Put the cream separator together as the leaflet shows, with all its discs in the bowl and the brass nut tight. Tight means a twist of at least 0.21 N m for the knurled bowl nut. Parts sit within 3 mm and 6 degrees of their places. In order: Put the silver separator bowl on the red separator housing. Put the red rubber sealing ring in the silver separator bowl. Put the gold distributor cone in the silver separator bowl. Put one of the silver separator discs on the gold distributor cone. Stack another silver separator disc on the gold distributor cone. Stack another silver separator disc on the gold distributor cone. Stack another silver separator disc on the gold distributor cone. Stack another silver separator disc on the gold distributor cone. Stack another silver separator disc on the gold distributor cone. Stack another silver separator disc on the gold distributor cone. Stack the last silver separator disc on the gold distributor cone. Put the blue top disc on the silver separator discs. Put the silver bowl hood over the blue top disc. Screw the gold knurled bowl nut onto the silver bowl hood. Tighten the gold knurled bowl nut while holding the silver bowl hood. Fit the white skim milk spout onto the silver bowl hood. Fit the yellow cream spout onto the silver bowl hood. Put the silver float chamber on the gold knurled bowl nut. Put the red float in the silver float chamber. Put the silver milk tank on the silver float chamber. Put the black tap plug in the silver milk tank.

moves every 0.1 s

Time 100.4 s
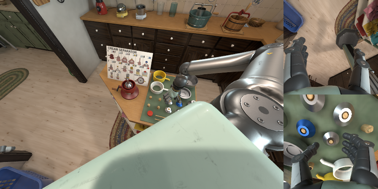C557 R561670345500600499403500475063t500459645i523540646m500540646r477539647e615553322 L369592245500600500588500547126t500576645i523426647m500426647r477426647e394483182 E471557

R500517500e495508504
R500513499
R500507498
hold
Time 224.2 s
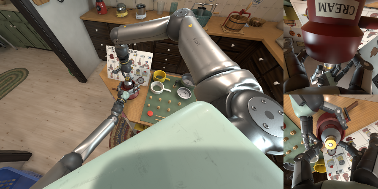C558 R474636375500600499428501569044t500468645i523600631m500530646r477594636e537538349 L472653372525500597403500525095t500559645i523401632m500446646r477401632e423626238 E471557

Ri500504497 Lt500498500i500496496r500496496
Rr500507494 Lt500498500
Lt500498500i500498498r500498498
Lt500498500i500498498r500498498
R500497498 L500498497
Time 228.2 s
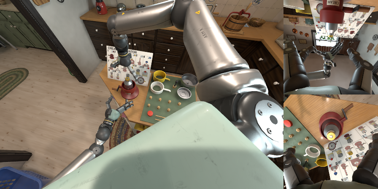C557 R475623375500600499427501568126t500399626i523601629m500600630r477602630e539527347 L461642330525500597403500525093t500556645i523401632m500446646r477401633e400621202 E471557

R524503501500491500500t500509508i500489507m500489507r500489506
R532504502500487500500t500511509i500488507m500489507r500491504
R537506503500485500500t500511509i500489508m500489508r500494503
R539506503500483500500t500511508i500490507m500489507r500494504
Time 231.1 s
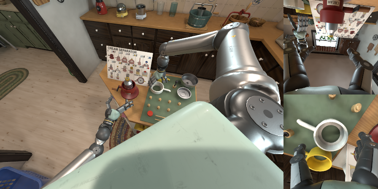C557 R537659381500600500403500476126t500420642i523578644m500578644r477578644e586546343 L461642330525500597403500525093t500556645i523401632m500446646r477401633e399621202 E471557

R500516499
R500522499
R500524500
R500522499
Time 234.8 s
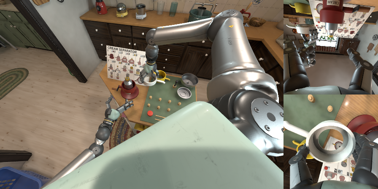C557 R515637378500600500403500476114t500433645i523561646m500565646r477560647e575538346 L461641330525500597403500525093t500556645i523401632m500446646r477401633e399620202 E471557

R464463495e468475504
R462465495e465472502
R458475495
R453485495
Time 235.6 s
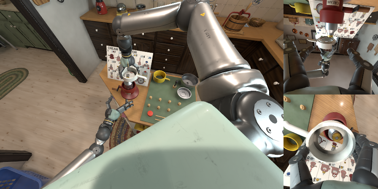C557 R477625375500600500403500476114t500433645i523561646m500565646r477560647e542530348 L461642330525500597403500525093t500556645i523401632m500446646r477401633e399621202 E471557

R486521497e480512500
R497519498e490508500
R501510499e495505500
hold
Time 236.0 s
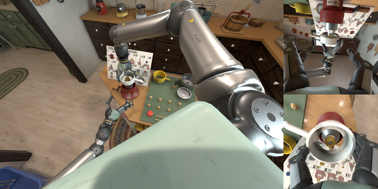C557 R473633374500600500403500477114t500433645i523561646m500565646r477560647e537534348 L461642330525500597403500525093t500556645i523401632m500446646r477401633e399621202 E471557

hold
hold
R501499499
Rt500522503m500482503
R501503500
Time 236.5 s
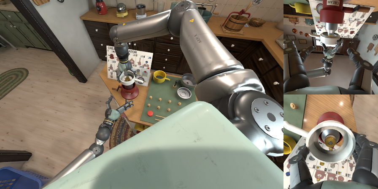C557 R473633375500600500403500476114t500433645i523561646m500564646r477560647e537534348 L461642330525500597403500525093t500556645i523401632m500446646r477401633e399621202 E471557

R502510500
R502518500
R501525499
R500527499
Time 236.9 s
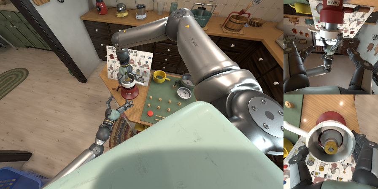C557 R474642375500600500403500476114t500433645i523561646m500564647r477560647e536538349 L461642330525500597403500525093t500556645i523401632m500446646r477401633e399621202 E471557

R500523499
R500516499
R501511498
R501507499
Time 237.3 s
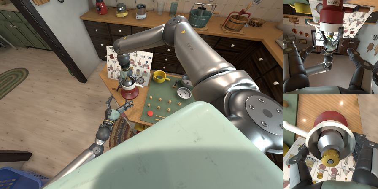C557 R474649375500600500403500476114t500433645i523561646m500564647r477560647e535543349 L461642330525500597403500525093t500556645i523401632m500446646r477401633e399621202 E471557

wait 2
R501500499
hold
Rt500511502i500494501m500491501r500493501
Rt500500501i500500501m500500501r500500501
Rt500499500i500501500m500501500r500501500
hold
Ri500501500m500501500r500501500
Rt500500501
Rt500496500i500505500m500504500r500505500
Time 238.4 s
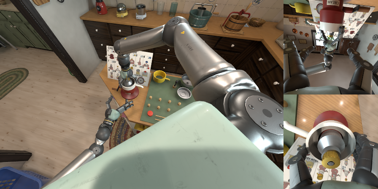C557 R474650375500600500403500476119t500430645i523563646m500567646r477563647e535544349 L461642330525500597403500525093t500556645i523401632m500446646r477401633e399621202 E471557

Rt500494500i500510500m500505500r500507500
Rt500491498m500509499r500512499
Ri500510498m500509498r500511498
Rt500495498m500505498r500507498
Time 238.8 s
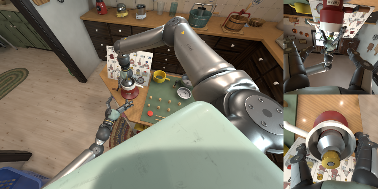C557 R474650375500600500403500476126t500422643i523574646m500577645r477576645e535544349 L461642330525500597403500525093t500556645i523401632m500446646r477401633e399621202 E471557

Rt500498499
hold
hold
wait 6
R501494499
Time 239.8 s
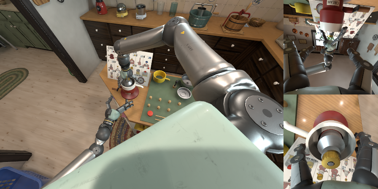C557 R474650375500600500403500476126t500420642i523578645m500578644r477578644e535544349 L461642330525500597403500525093t500556645i523401632m500446646r477401633e399621202 E471557

R501486499
R502475500
R504465501
R509461504500499500500e509477499
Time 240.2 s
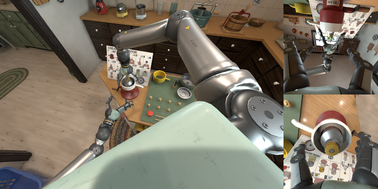C557 R474640375500600500403500476126t500420642i523578645m500578644r477578644e537539349 L461642330525500597403500525093t500556645i523401632m500446646r477401633e399621202 E471557

R519461508e514474498
R529470514500497500500
R539485520499496500500
R545495523499495499500
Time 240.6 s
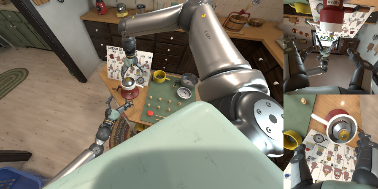C557 R486628382500600500404500472126t500420642i523578645m500578644r477578644e548530349 L461641330525500597403500525093t500556645i523401632m500446646r477401633e399621202 E471557

R546499524500494500500
R545501523500494500500
R545502523500494500500
R545504523501494500500e520499498
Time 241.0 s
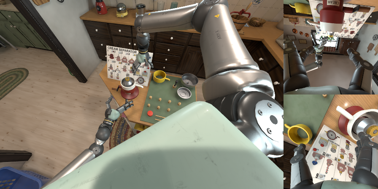C557 R506628392500600499407500464126t500420642i523578645m500578644r477578644e560530348 L461641330525500597403500525093t500556645i523401632m500446646r477401633e399620202 E471557

R545506523501494500500
R545507523500494499500
R545508523500494499500e513514500
R544507522500495500500
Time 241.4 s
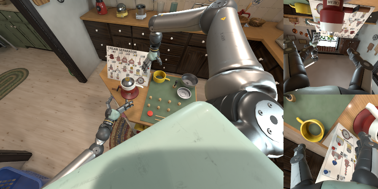C557 R526632403500600500411500455126t500420642i523578645m500578644r477578644e567533347 L461642330525500597403500525093t500556645i523401632m500446646r477401633e399621202 E471557

R544507522500495500500
R540511520501496500500e504513501
R532518517501497500500e499520503
R522528511e496527504
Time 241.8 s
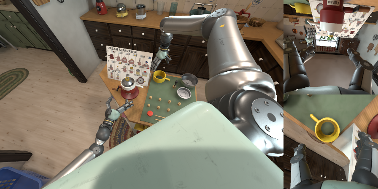C557 R543638412500600499414499450126t500420642i523578645m500578644r477578644e570540348 L461642330525500597403500525093t500556645i523401632m500446646r477401633e399621202 E471557

R509538504501499499500e492530504
R502538499e491526502
R499528498
R499516498
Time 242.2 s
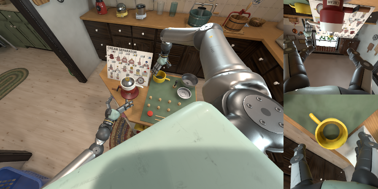C558 R546653413501600500414500449126t500420642i523578645m500578644r477578644e568550348 L461642330525500597403500525093t500556645i523401632m500446646r477401633e399621202 E471557

R499506498
R500500498
hold
hold
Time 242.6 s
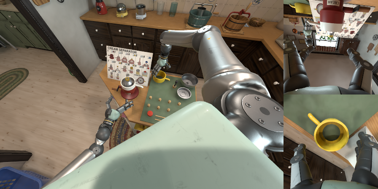C557 R546655413501600500414500449126t500420642i523578645m500578644r477578644e567551349 L461642330525500597403500525093t500556645i523401632m500446646r477401633e399621202 E471557

R499506498
R499514498
R499521498
R500524498
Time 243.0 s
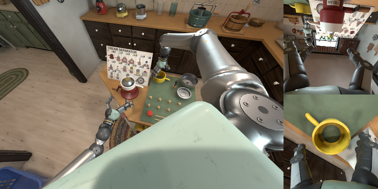C557 R546661413501600500414500449126t500420642i523578645m500578644r477578644e565555349 L461642330525500597403500525093t500556645i523401632m500446646r477401633e399621202 E471557

R499521498
R500515498
R499508498
hold
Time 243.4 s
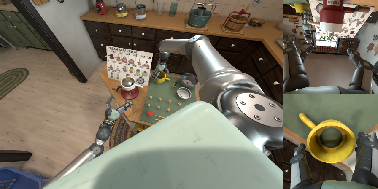C557 R546669413501600500414500449126t500420642i523578645m500578644r477578644e563560349 L461642330525500597403500525093t500556645i523401632m500446646r477401633e399621202 E471557

hold
hold
Rt500507503i500495502m500497502r500496502
Rt500510502i500491502m500494502r500493502
Rt500512502i500488502m500491502r500490502
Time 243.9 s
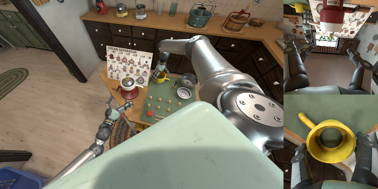C557 R546669413501600500414501449126t500427645i523571646m500574646r477573646e563560349 L461642330525500597403500525093t500556645i523401632m500446646r477401633e399621202 E471557

Ri500490501m500489501r500490501
Rt500502500i500491500m500490500r500490500
Rt500503500i500496500m500490500r500495500
Rt500498500i500496499m500501500r500496499
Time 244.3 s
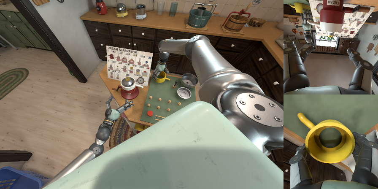C557 R546668413501600500414501449116t500431645i523562647m500564646r477562647e563560349 L461642330525500597403500525093t500556645i523401632m500446646r477401633e399621202 E471557

Rt500501501i500499500m500497501r500499500
Rt500511504i500495501m500492502r500495501
Rt500522505i500491502m500487502r500490502
Rt500525504i500489502m500486502r500489502
Ri500487501m500483502r500487501
Rt500523503i500486501r500486501
Rm500482502
hold
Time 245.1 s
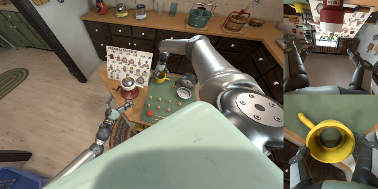C557 R546668413500600500414500449114t500433645i523560647m500564646r477560647e563560349 L461642330525500597403500525093t500556645i523401632m500446646r477401633e399621202 E471557

R500494498
R500485498
R500472499
R500461499
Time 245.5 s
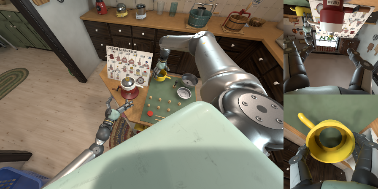C558 R546661413500600500414501449114t500433645i523560647m500564646r477560647e565556348 L461642330525500597403500525093t500556645i523401632m500446646r477401633e399621202 E471557

R500453498
R500448498
R500445498e505468498
R500445498
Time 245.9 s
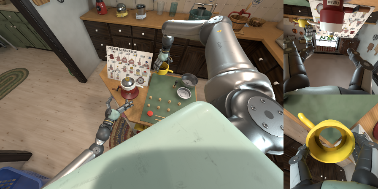C557 R546639413500600501414501449114t500433645i523560647m500564646r477560647e571543347 L461642330525500597403500525093t500556645i523401632m500446646r477401633e398621202 E471557

R499444499
R499445498
R498445497
R495447495e491470496
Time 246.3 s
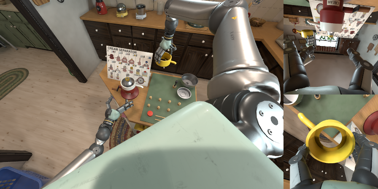C557 R545615413500600500414500449114t500433645i523560647m500564646r477560647e573531346 L461642330525500597403500525093t500556645i523401632m500446646r477401633e399621202 E471557

R486453491e488471496
R473463484e488474496
R463478478e488482498
R456492475e486487499
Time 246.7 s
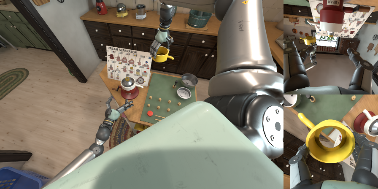C557 R532602406500600500414500449114t500433645i523560647m500564646r477560647e570520343 L461642330525500597403500525093t500556645i523401632m500446646r477401633e399620202 E471557

R454503474e485492500
R454509474e483498503
R455512474e481503505
R454513474e479505505
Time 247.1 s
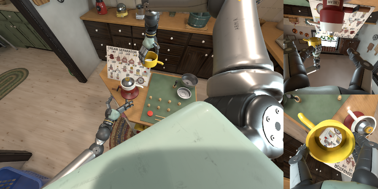C557 R512607396501600500414501449114t500433645i523560647m500564646r477560647e564518344 L461642330525500597403500525093t500556645i523401632m500446646r477401633e399621202 E471557

R455513474e476506505
R455513474e474506505
R455513474e472506504
R454513474
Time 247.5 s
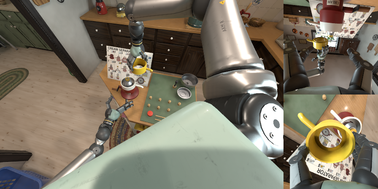C557 R492613385501600500414501449114t500433645i523560647m500564646r477560647e554520346 L461642330525500597403500525093t500556645i523401632m500446646r477401633e399620202 E471557

R456513475
R457513475
R466513480
R477514486
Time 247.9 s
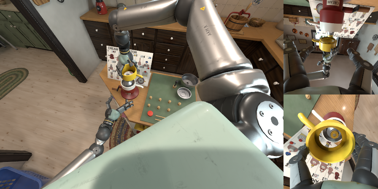C557 R476619376501600500414501449114t500433645i523560647m500564646r477560647e541524347 L461642330525500597403500525093t500556645i523401632m500446646r477401633e399621202 E471557

R489511492
hold
hold
R501499499
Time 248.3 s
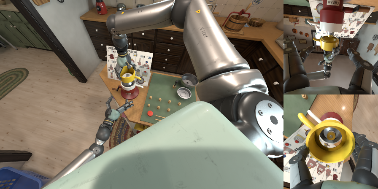C557 R474622375500600500414500449114t500433645i523560647m500564646r477560647e538526347 L461642330525500597403500525093t500556645i523401632m500446646r477401633e399621202 E471557

hold
hold
hold
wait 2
R501509499
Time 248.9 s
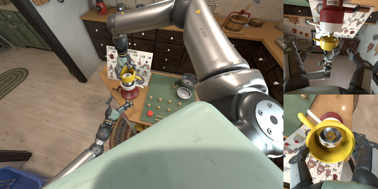C557 R474622375500600500414500449114t500433645i523560647m500564646r477560647e538526347 L461642330525500597403500525093t500556645i523401632m500446646r477401633e399621202 E471557

R501520498
R501526498
R500526499e494514502
R500522499e493511501
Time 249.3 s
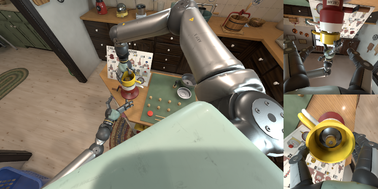C557 R474634375500600500414500449114t500433645i523560647m500564646r477560647e537532348 L461642330525500597403500525093t500556645i523401632m500446646r477401633e399621202 E471557

R501514499
R501506498
hold
hold
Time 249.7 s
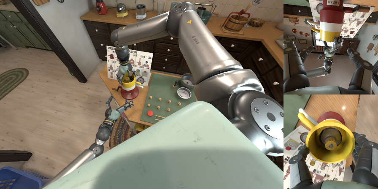C557 R474637375500600500414500449114t500433645i523560647m500564646r477560647e536534348 L461642330525500597403500525093t500556645i523401632m500446646r477401633e399621202 E471557

hold
Rt500517503i500490501m500487502r500491501
Rt500506502i500497501m500496501r500497501
Rt500499500i500501500m500501500r500501500
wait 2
Rt500500501i500501500m500501500r500501500
Rt500498500i500503500m500503500r500503500
Rt500497501i500506500m500506500r500506500
Rt500491498i500508501m500508500r500508501
Rt500491497i500511498m500509498r500511498
Rt500491495i500510497r500510497
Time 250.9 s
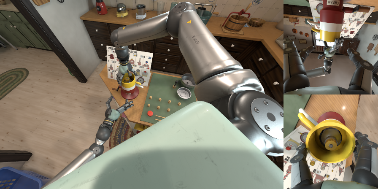C557 R474637375500600500414500449126t500422644i523572647m500575645r477572647e536534348 L461642330525500597403500525093t500556645i523401632m500446646r477401633e399621202 E471557

Rt500496498
Rt500499500r500504499
Rt500501501
hold
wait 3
